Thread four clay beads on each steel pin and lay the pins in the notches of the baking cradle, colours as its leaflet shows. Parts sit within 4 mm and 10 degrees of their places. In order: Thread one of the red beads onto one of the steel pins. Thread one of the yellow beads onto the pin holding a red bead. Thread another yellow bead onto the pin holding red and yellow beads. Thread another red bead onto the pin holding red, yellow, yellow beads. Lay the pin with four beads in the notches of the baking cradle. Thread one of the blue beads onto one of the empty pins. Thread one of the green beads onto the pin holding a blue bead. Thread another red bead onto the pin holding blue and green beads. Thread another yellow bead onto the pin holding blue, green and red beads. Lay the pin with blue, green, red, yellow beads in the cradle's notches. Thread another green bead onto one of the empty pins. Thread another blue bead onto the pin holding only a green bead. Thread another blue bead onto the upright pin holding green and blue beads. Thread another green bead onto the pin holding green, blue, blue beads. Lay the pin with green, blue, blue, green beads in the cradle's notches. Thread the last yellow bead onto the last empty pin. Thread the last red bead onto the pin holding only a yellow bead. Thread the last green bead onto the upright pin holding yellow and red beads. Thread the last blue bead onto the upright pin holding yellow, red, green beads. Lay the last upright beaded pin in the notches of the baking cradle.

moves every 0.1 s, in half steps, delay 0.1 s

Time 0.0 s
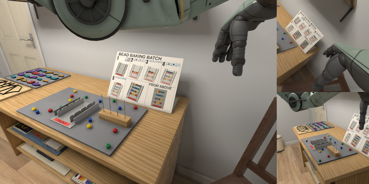C527 R566527350500600500513500599115t519487648i527625649m505626650r484626645e485494313

hold
Rm500498500
Ri497500500m500477498r500488501
Ri495500500m501448482r500451492
Ri493500499m502435455r502430465
Rm502452449r503439438
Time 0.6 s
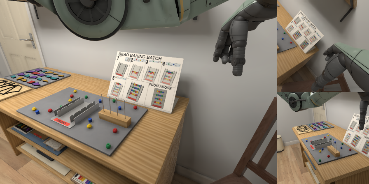C527 R566527350500600500513500599099t519487648i524624649m506587641r483593643e485494313

Rm502479463r504471444
Rm501495485
Rm501498492
Rm500500494
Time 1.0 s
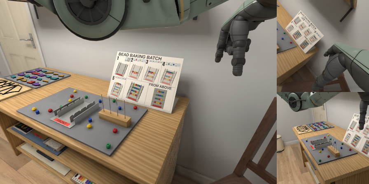C527 R566527350500600500513500599081t520487647i520621650m508553595r487548581e485494313

R500504500m500500496r500500499
R500516500e500516500
R500530500e500532500
R500542500e500542500
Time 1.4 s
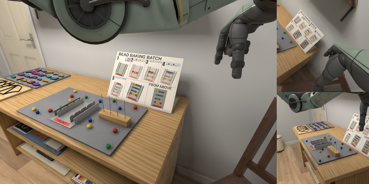C527 R566530350500600500513500599081t520487647i520621650m508553590r487548580e485495313

R500550500e498544500
R498550500e498544500
R500540500e500540500
R500538500e500540500
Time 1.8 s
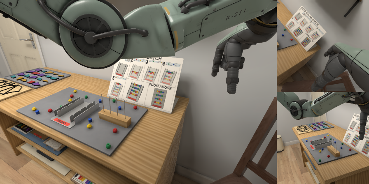C527 R566540350500600500513500599081t520487647i520621650m508552590r487548580e485505313

R500538500e500540500
R498538500e500542500
R498540500e500542500
R500540500e500540500
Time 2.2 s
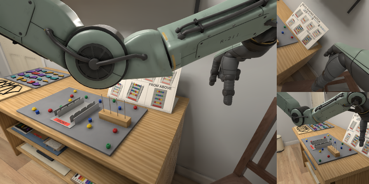C527 R566549350500600500513500599081t520487647i520621650m508552590r487548580e485514313

R500532500e502538500
R500518500e502528500
hold
hold
